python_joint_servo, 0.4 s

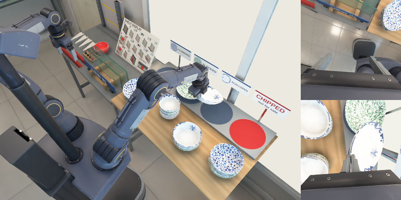R joints 2 37 -19 73 -9 54 -88, 588 -378 193, 20 -5 -98, 94 -25 21, 4. L joints -5 -8 -3 97 -20 92 2, 330 308 383, 0 0 -100, 0 -100 0, 110. Torso joints 532. Base. Camera -150 -604 1084, 50 38 -78, 56 -83 -5
right.servo_j([0.034, 0.639, -0.324, 1.267, -0.156, 0.951, -1.544])
right.gripper.move(0.004)
left.servo_j([-0.093, -0.132, -0.045, 1.685, -0.355, 1.603, 0.039])
left.gripper.move(0.110)
torso.move(0.532)
base.move(0.000, 0.000, 0.000)

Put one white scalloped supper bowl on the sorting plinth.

right.servo_j([0.240, 0.788, -0.271, 1.057, -0.097, 0.934, -1.706])
right.gripper.move(0.000)
left.servo_j([-0.093, -0.133, -0.045, 1.686, -0.355, 1.604, 0.039])
base.move(0.000, 0.000, 0.001)
